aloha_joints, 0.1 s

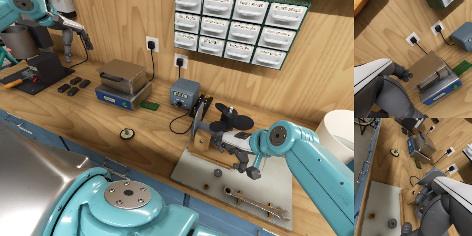R joints 60 103 -63 122 114 -47 -37, 352 -387 177, 1 -1 -100, 68 73 0, 29, tips 16 16 108, 16 77 109, 6 44 74. L joints 97 43 -63 105 66 -98 55, 521 200 341, 0 0 -100, -100 0 0, 96, tips 15 12 123, 21 -106 124, 4 -106 125. Torso joints 365. Base. Camera 1 -316 643, 70 19 -69, 29 -96 4
[1.685, 0.747, -1.093, 1.841, 1.154, -1.710, 0.957, 1.00, 0.015, 0.012, 0.123, 0.021, -0.106, 0.124, 0.004, -0.106, 0.125, 1.040, 1.799, -1.102, 2.123, 1.984, -0.825, -0.652, 0.30, 0.016, 0.016, 0.108, 0.016, 0.077, 0.109, 0.006, 0.044, 0.074, 0.365, 0.000, 0.000, 0.000]

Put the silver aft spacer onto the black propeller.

[1.690, 0.745, -1.091, 1.841, 1.157, -1.716, 0.958, 1.00, 0.015, 0.012, 0.123, 0.021, -0.106, 0.124, 0.004, -0.106, 0.125, 0.947, 1.809, -1.209, 2.110, 2.040, -0.700, -0.855, 0.21, 0.016, 0.019, 0.106, 0.017, 0.072, 0.107, 0.006, 0.044, 0.074, 0.364, 0.000, 0.000, 0.000]
